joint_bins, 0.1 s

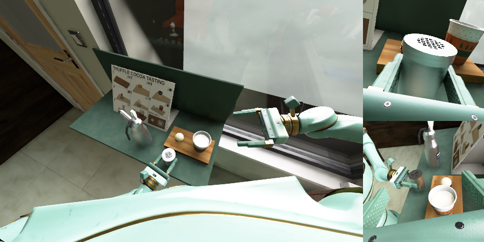R joints 61 94 -93 128 -28 41 -120, 296 -230 300, 22 91 -34, 97 -23 1, 110. L joints 11 34 -84 92 -91 -54 -33, 297 31 67, 78 -63 -4, -63 -78 2, 59. Torso joints 494. Base. Head -6 55. Camera 97 -8 661, 57 -6 -82, -10 -99 0

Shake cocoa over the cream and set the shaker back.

128 128 128 128 128 128 128 255 128 126 127 123 126 126 132 107 128 128 128 128 128 128
